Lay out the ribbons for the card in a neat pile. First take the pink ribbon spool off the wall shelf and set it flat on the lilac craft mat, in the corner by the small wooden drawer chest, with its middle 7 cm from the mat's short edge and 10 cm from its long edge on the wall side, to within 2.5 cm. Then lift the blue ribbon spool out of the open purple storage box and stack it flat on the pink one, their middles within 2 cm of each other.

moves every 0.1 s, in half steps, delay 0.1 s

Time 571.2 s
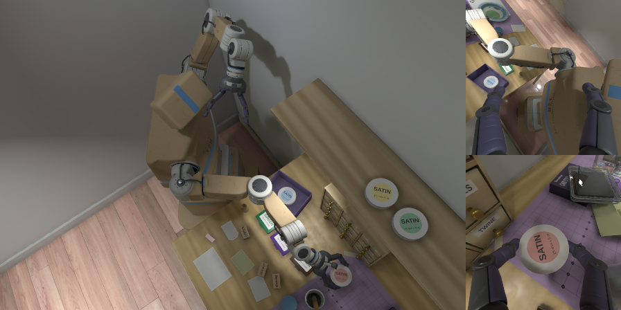C563 R547868286566568468454503411070t500454646i500540646e474815357 L451766410468571437406466509126t500575646i500426647e443747506

R514530498503500497500
R504524502
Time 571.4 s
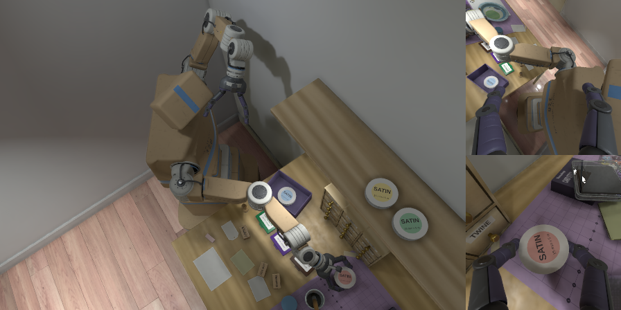C563 R551872285566568470454505411070t500454646i500540646e473816352 L451766410468571437406466509126t500575646i500426647e443747506

R498516501
R496508501
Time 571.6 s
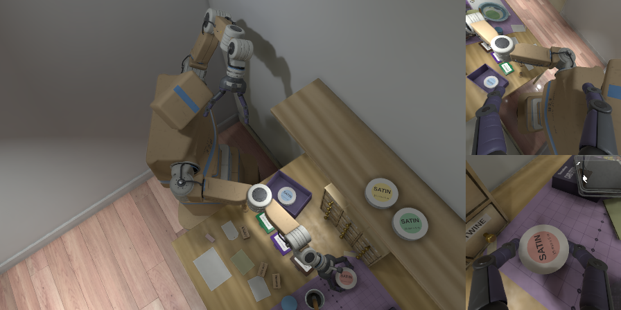C563 R552875285567568470454506411070t500454646i500540646e473818351 L451766410468571437406466509126t500575646i500426647e443747506

hold
hold
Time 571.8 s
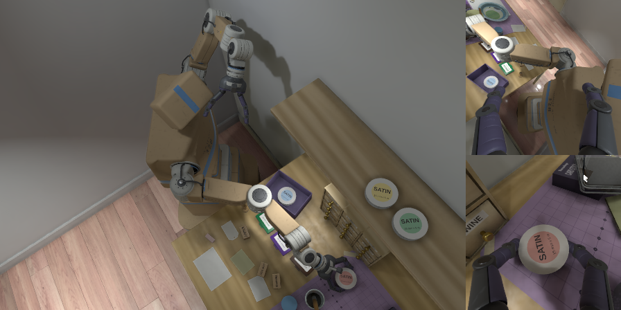C563 R551876285567568470454506411070t500454646i500540646e472819351 L451766410468571437406466509126t500575646i500426647e443747506

R497496503
Rt500503500i500496500
Rt500501500i500499500
Rt500499500i500501500
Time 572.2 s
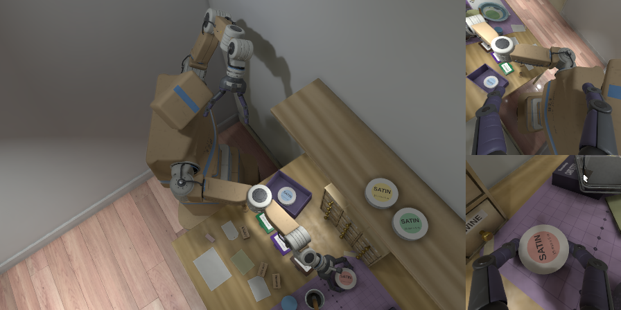C563 R551877284567568470454506411070t500454646i500541646e472819351 L451766410468571437406466509126t500575646i500426647e443747506

Rt500497500i500503500
Rt500495500i500505500
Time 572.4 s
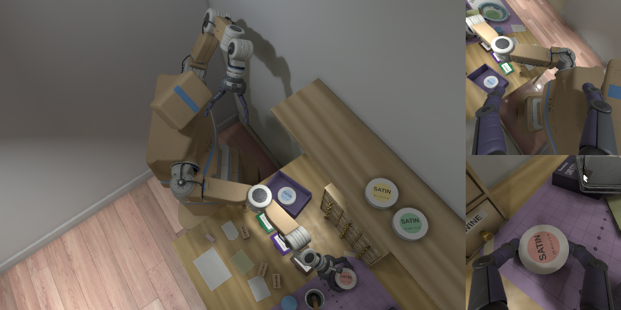C563 R551877285567568470454506411072t500453646i500541646e472819351 L451766410468571437406466509126t500575646i500426647e443747506

Rt500484500i500519500
Rt500489500i500521499
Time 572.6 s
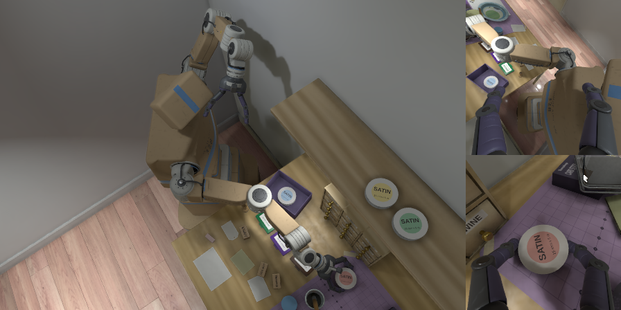C563 R551877285567568470454506411078t500450646i500544647e472819351 L451766410468571437406466509126t500575646i500426647e443747506

R497496503t500495500i500520499
Ri500512498
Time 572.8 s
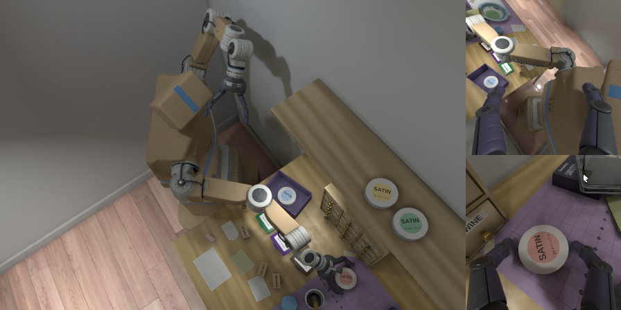C563 R551876285567568470454506411102t500440646i500559647e472819351 L451766411468571437406466509126t500575646i500426647e443747506

hold
R497492503i500500499
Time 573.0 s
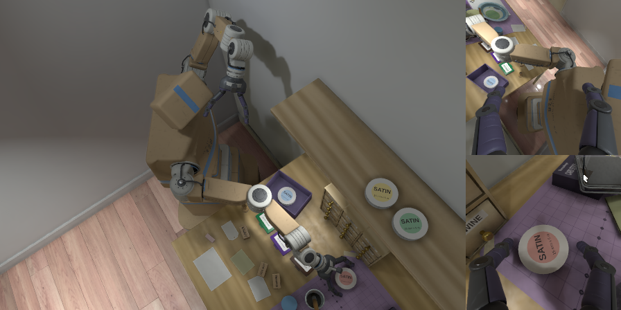C563 R551877285567568470454506411108t500441646i500566646e472819351 L451766410468571437406466509126t500575646i500426647e443747506

R495478504i500494501
R492460507i500492501
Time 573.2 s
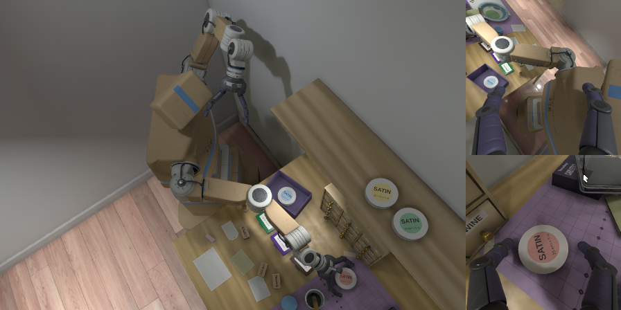C563 R551876285567568470454506411108t500441646i500566645e473819351 L451766410468571437406466509126t500575646i500426647e443747506

R485438513498496501500
R478426524500490503500
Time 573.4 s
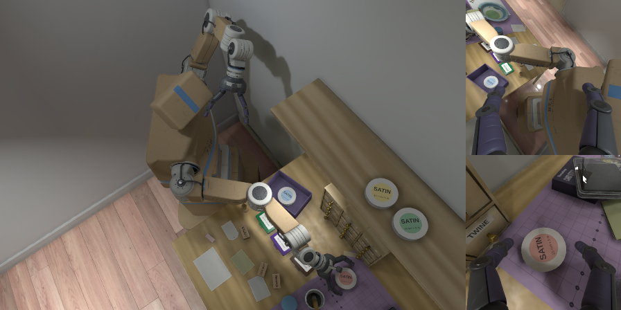C563 R550871285567568470454506411102t500441646i500561646e473817352 L451766410468571437406466509126t500575646i500426647e443747506

R467436544500482506500
R455450565497472508500
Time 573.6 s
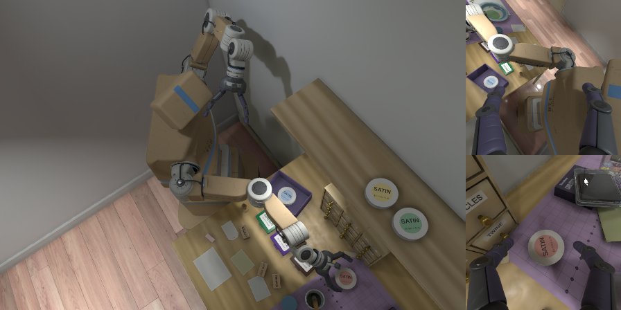C563 R548863288568569473458505409101t500441646i500559646e474813355 L451766411468571437406466509126t500575646i500426647e443747506

R450464574497466508500e502480530
R450474577498464510500e502474524
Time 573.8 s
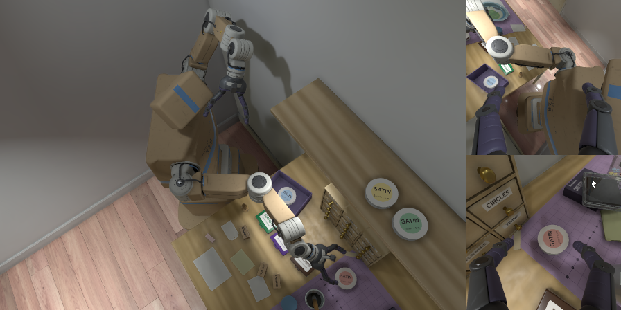C563 R542858298568570481471502404101t500441646i500559646e474810361 L451766411468571437406466509126t500575646i500426647e443748506

R453480577498464510500e499458517
R451480579498464510500e498442520
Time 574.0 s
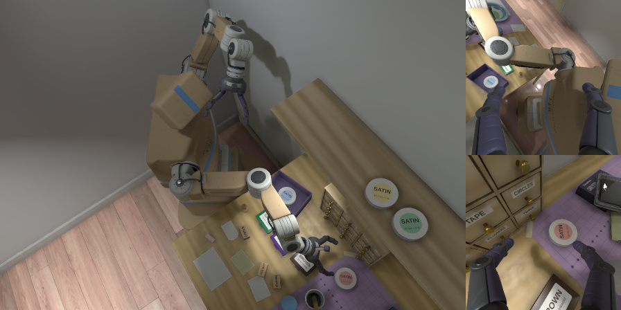C563 R538857304568572487480500402101t500441646i500559646e474809363 L451766410468571437406466509126t500575646i500426647e443748506

R450482580499464511500e490422516
R450482577498464513500e483410514
